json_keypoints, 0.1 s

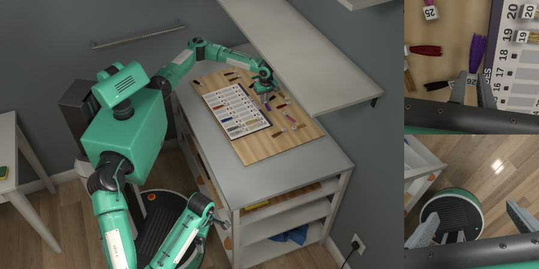R 425 -253 104, 1 -1 -100, -1 -100 1, 110. L 510 571 66, 1 0 -100, -84 -55 -1, 17. Base. Camera 689 -875 1389, -24 64 -73, 96 28 -7
{"right": {"points": [424.3, -252.2, 223.6, 425.9, -188.5, 102.9, 424.6, -318.5, 104.2]}, "left": {"points": [508.7, 570.7, 186.3, 494.5, 561.0, 66.1, 525.8, 581.4, 66.6]}, "base": [0.0, 0.0, 0.000]}

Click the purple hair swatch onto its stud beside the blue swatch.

{"right": {"points": [423.8, -252.4, 223.8, 425.4, -188.5, 103.3, 424.1, -318.5, 104.4]}, "left": {"points": [468.4, 551.3, 187.8, 459.4, 548.7, 67.7, 479.3, 553.0, 67.8]}, "base": [0.0, 0.0, -0.001]}
